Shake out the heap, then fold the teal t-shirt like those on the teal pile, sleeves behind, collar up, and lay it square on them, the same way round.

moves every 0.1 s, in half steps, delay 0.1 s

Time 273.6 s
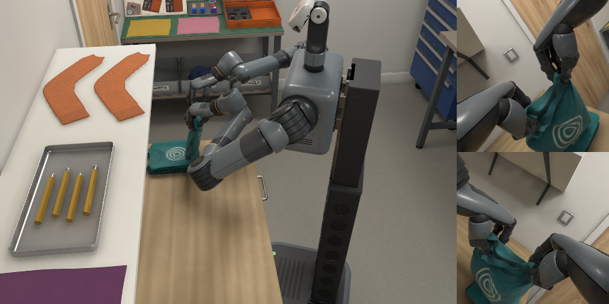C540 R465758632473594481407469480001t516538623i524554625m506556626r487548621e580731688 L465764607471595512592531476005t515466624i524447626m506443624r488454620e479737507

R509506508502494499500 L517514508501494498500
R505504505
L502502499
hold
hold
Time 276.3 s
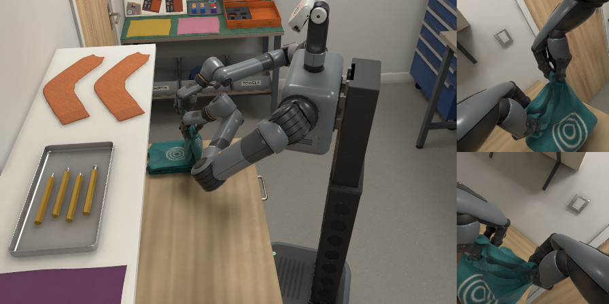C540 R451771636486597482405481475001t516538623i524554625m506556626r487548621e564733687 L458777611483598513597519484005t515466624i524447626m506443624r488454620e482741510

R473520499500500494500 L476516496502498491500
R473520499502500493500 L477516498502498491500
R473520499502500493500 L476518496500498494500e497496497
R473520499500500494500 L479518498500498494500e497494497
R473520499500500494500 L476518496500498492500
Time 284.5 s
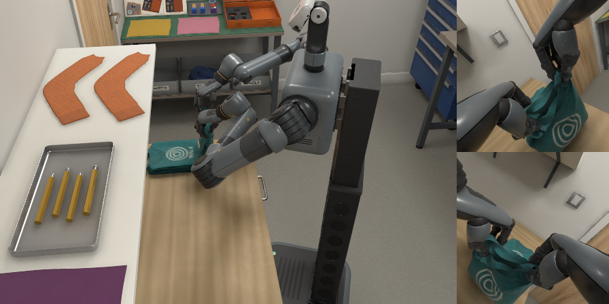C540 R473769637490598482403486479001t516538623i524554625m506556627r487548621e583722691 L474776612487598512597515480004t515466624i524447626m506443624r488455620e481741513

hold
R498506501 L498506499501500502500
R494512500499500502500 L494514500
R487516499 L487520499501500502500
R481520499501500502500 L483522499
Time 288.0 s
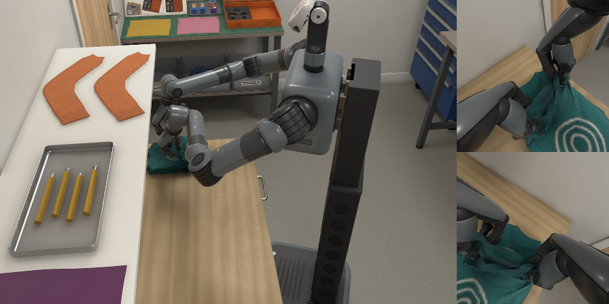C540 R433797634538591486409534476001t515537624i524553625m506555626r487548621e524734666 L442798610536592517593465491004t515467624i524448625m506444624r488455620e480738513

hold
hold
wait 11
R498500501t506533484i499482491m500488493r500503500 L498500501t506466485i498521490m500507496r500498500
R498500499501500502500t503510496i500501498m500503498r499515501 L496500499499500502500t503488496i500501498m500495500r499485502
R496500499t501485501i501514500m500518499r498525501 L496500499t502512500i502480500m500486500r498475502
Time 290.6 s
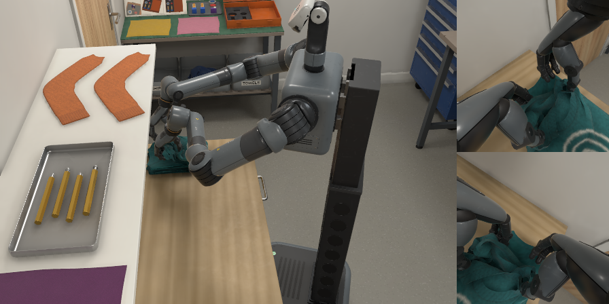C540 R428798633529595485406525478048t517515623i526578625m506579625r485578621e525736665 L437799609526595516596474495047t516485624i526421625m506422624r485421621e480739514

R493502498500500506500 L492500500500498506500
R493502496500500506500 L492500500500498506500
R493500496500502506500 L492502500500498506500
R493500496 L492502500
R491500498501502504500 L493502498499500504500
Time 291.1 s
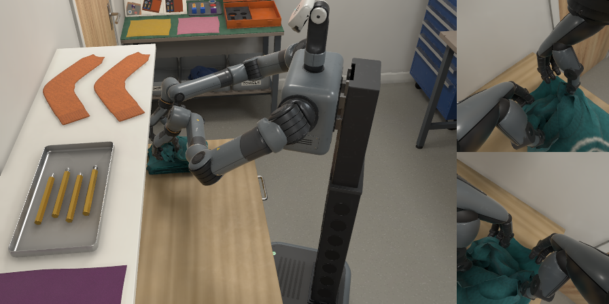C540 R426799632524596484404520479047t517515623i526578625m506579625r485578621e525737665 L434799609521596516598479496047t516485624i526421625m506422624r485421621e480739515

L496500499
R499502498501500502500
hold
hold
R498500501499500504500 L498500499499498504500
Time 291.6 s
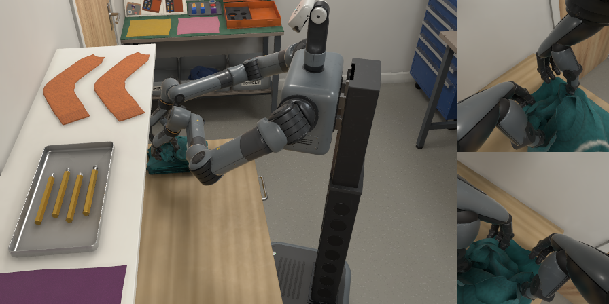C540 R425799632522596485404519479047t517515623i526578625m506579625r485578621e525737665 L434799609520597515598480496047t516485624i526421625m506422624r485421621e480739515

R496502501498500509500 L495502497498498509500
R494504502499500513500 L493506496499498513500
R494506502498500515500 L489506497500498515500
R492508502499500517500 L486506494499498517500e499498498
R490506501499500517500 L486506494499500517500
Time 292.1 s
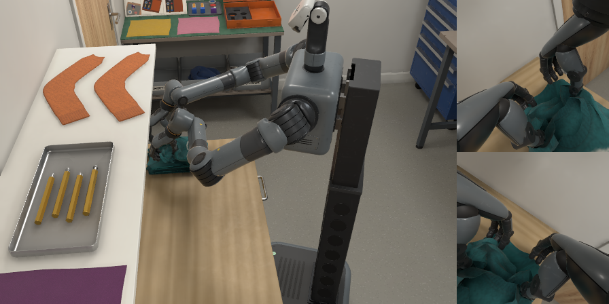C540 R423800632512598483403508479047t517515623i526578625m506579625r485578621e528739666 L431800608510598515600491498047t516485624i526421625m506422624r485421621e480740515

R490506501499500517500 L483506492499500517500
R489504499499500517500 L483506492501500516500
R490504501500500515500 L483504492500500515500
R488502501499500513500 L483504492499500513500
R488504501499500511500 L482502495499500511500
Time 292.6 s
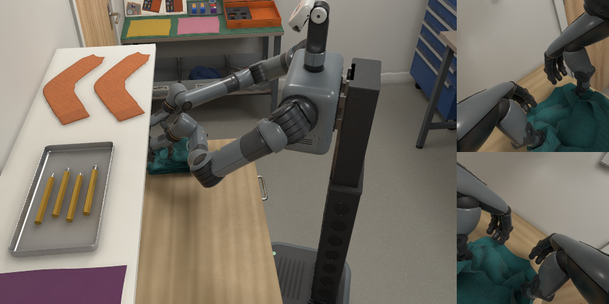C540 R420801633497598483402493479048t517515623i526578625m506579625r485578621e532742666 L426801606495599513600506498047t516485624i526421625m506422624r485421621e481740514

R490504501500500508500 L479502493500500506500
R489502499500500506500 L479502493500500506500
R487500499500500506500 L481500493500500506500
R485500500500500506500 L482500495500500506500
R485502500500500506500 L479502493500498506500
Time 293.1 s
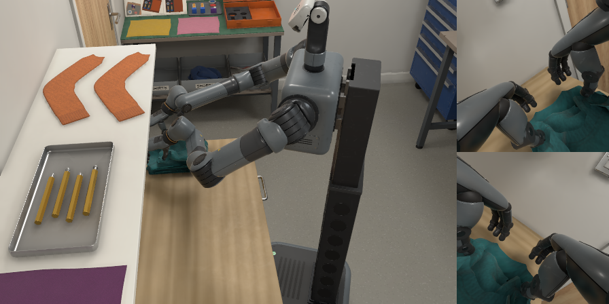C540 R416802633490598482403486479048t517515623i526578625m506579625r485578621e531743664 L420802605488598513599513498047t516485624i526421625m506422624r485421621e481740514

R485502500 L480502495t501500500
R485500500 L479500493501500502500
R485500498 L479500493
R483500499 L479500493t500499500
R485500500 L482500497
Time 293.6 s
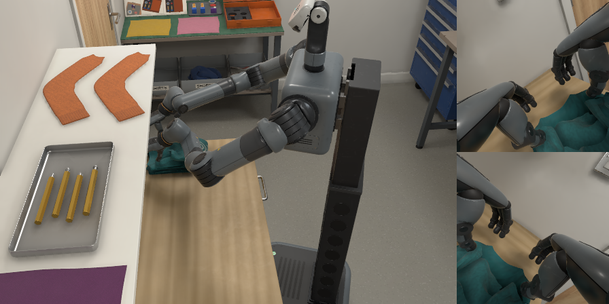C540 R412802632488598482403484479048t517515623i526578625m506579625r485578621e528743662 L415802603485598513599515499048t517486624i526421625m506422624r485421621e481740514

R490500501 L489500497
L496500499
hold
hold
L500500500
Rt500503500i500497500m500497500r500497500 L500498500t500497500i500503500m500502500r500502500e494492500
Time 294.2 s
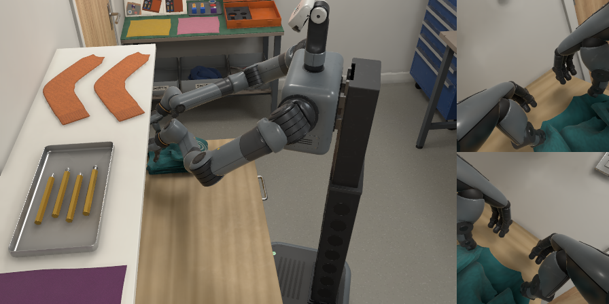C540 R410802632488598482403484479048t517515623i526578625m506579625r485578621e526742660 L412802602485598513599515499047t517485624i526421625m506422624r485421621e480739514

R502494499t500504500i500498500m500499500e501492510 L502488499t500495500m500501500r501506500
R504484501499500498500t501516498i499491499m500495499r500497500e502490514 L504478501499500498500t501483497i499510498m500505499
R508476500499500496500t500501500i500499500m500499500 L509468502499500496500t500498500i500503500m500501500r500503500
R515474500501500496500t501512498i499493499m500495499 L515462500501500496500t501488498i499508499m500505500r500505500
R519476501501500496500t499494501i500502501m500500501 L520466503500500494500t499507501i500497501m500500501r500498500
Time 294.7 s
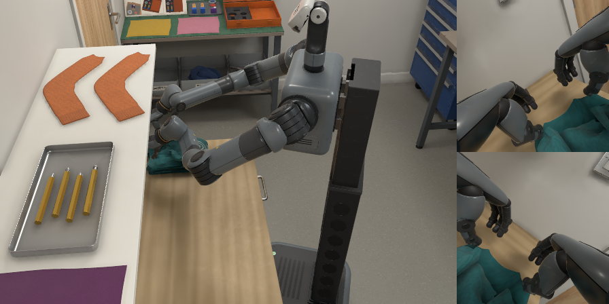C540 R411799633489598482403486479033t517524623i526572624m506575624r485575621e527741662 L413798603487598513599514499031t518474622i526429624m506425624r485427621e479737513

R523480502501500496500 L524474504500500494500
R529482500500500494500 L531478506501500496500
R534484501498502494500i500502500 L537482506500498494500i500498500
R540488501498502494500 L543486506
R542490503500500494500 L546488508499498496500
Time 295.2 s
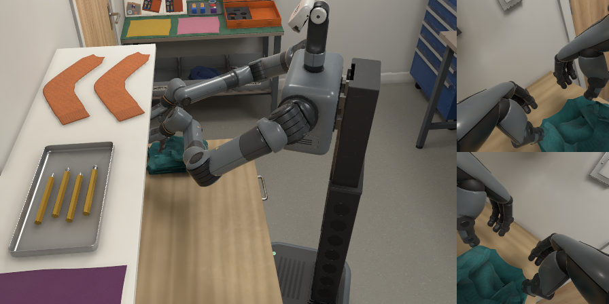C540 R418794633494598482403490480039t516519624i526574625m506575625r485575621e532740668 L421791604492599514600508500038t517480623i526426625m506425625r485425621e478736511

R542492503500500494500 L546490508500498494500e501500498
R542494501 L546494508500500494500e501500498
R544500502501502496500 L548498507501500496500e504506499
R546502501500502494500 L550504507501500496500
R547504503 L550506507499500496500
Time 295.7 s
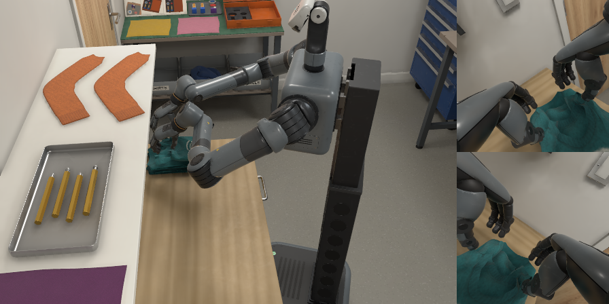C540 R430792634498598483402494481040t516519624i526575625m506575625r485575621e541740674 L434789606496599514600504501039t517481623i526426625m506425625r485425621e479737510

R544508502499500496500 L548508507499500496500
R536512502499502496500 L537510506
R523516502 L524514504499500498500
R513524501501500498500 L515526502499500498500
R506532500 L508538500
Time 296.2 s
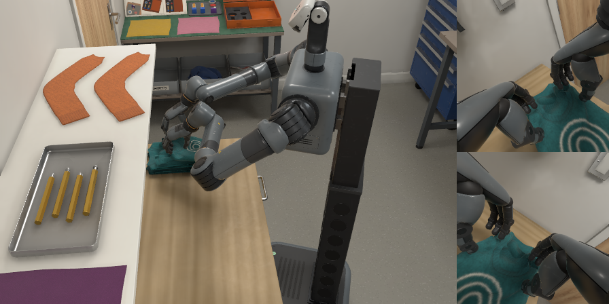C540 R441795635500598483402497483040t516519624i526575625m506575625r485575621e549741678 L445791608498599514600502501039t517481623i526426625m506425625r485425621e481741510

R502530499 L504538499e504506501
R502524499 L500528500
R502514499 L500514500
hold
L500500500
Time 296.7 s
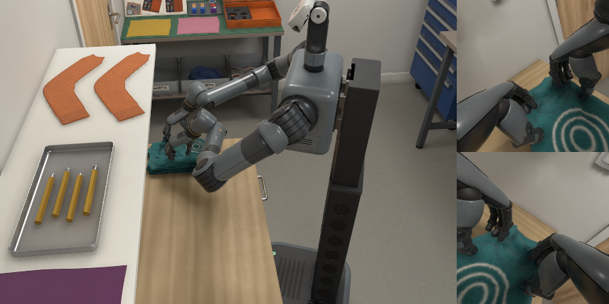C540 R442801634501599483402498482040t516519624i526575625m506575625r485575621e550743676 L446799608499599513600501501039t517481623i526426625m506425625r485425621e483743511

hold
hold
R500502500 L500502500500502500500
R500504500 L500504500
R502506499500498500500 L500506500500502500500
R502506499 L502506499500504500500
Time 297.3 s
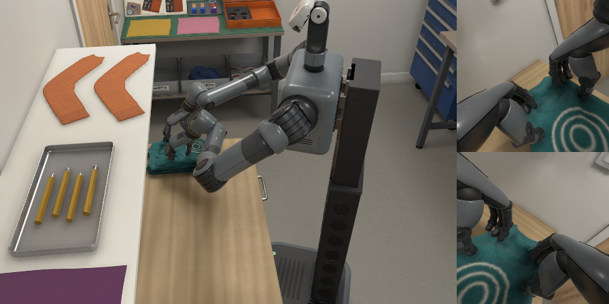C540 R442802634501599483402498482040t516519624i526575625m506575625r485575621e550744676 L446800608499599514600501500039t517481623i526426625m506425625r485425621e483743511

R501506502500498500500 L502506499500504500500
R502506499t501500500 L502506499
R502506499 L500504500500502500500t500501500
hold
Ri500499500m500500499
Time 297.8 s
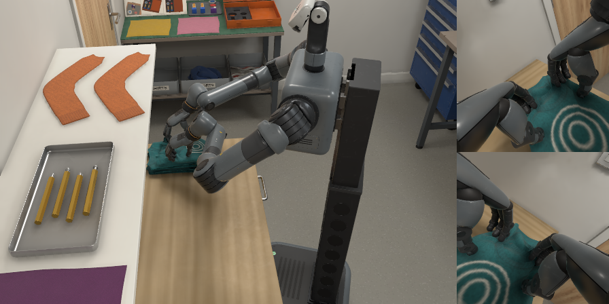C540 R442803634501599483402498481040t517519624i526575625m506575625r485575621e550744676 L446801608499599514600501497039t517481623i526426625m506425625r485425621e483743510

hold
Rt500502500i500496500m500497500r500497500 Lt500498501i500503500m500503500r500502500
Rt500505500i499494500m500496501r500495500 Lt500496500i499505500m500505500r500505500
R500502500 L500502500t500495500i499505500m500505500
Rt500504500i499494500m500495500r500495500 Lt500495500i499506500m500506500r500505500
Rt500504500i499494500m500494500r500495500 Lt500496500i499506500m500506500r500505500
Rt500504500i499494500m500494500 Lt500496500i499506500m500506500
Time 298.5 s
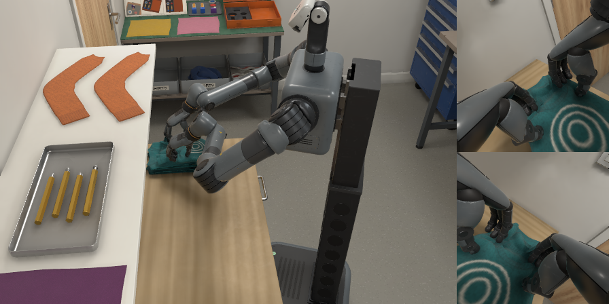C540 R442803635501599483402498481029t517523624i525568625m506569625r485568621e550744676 L446802608499599514600501497027t517476624i525433625m506432625r485431621e483743510

Rt500505500i499493500m500494500r500495500 Lt500495500i499506500m500506500r500505500
Rt500505500i499493500m500494500r500495500 Lt500495500i499506500m500506500r500505500
Rt500506499i499493499m500494499 Lt500495500i499507500m500506500
Rt500506499i499492499m500494499r500495500 Lt500495500i499507500m500506500r500505500
Rt500506499i499492499m500494499r500495500 Lt500495500i499507500m500506500r500505500
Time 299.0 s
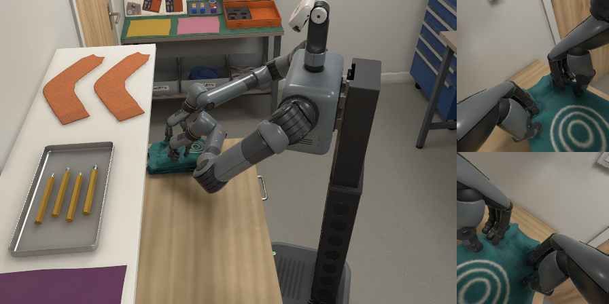C540 R442803635501599483402498481018t517527624i525560625m506563625r486562621e550744676 L446801608499599514600501497014t517471624i525441625m506440625r486437621e483743510

Rt500505500m500495500 Lt500494499i499508499m500506499
Rt500505500i499493499m500495500r500495500 Lt500494500i499508499m500507499r500505500
Rt500505500i499494500m500494500r500495500 Lt500494499i499508498m500507499r500505500
Rt500507499i499494499m500494499r500495500 Lt500494500r500505500
Rt500508499i499494498m500493499r500495500 Lt500494500m500505500r500505500
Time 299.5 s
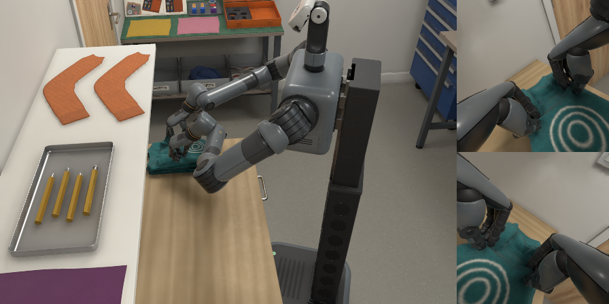C540 R442803635501599483402498481009t517530624i524553625m506557626r487555621e550744676 L446801608499599514600501497000t517465624i524450625m506448625r487444621e483743510

Rt500503499m500493499r500495500 Lt500493499r500505500
Ri500496499m500493499r500495500 Lt500492499r500505500
Rt500504499i500499500m500495499r500496500 Lt500494498i500499500r500505500
Rt501518495i499493497m500495497 Lt502481493i499507497m500507496
Rt503532488i499485493m500492495 Lt504467485i499516493m500512493
